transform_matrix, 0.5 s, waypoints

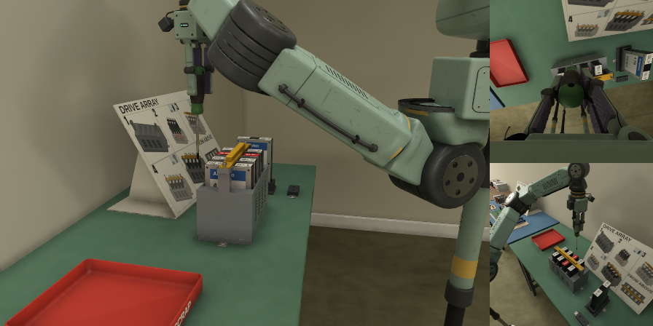R 677 -149 315, -1 0 -100, -22 -97 1, 31. Base. Camera 406 682 385, 19 -95 -27, -98 -20 1
matrix: 0.975 -0.224 -0.007 0.677 -0.224 -0.975 -0.005 -0.149 -0.006 0.006 -1.000 0.315; gripper: 0.031
base: 0.000 0.000 0.000

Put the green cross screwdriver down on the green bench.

matrix: 0.409 -0.912 -0.009 0.693 -0.912 -0.409 0.000 -0.117 -0.004 0.008 -1.000 0.290; gripper: 0.001
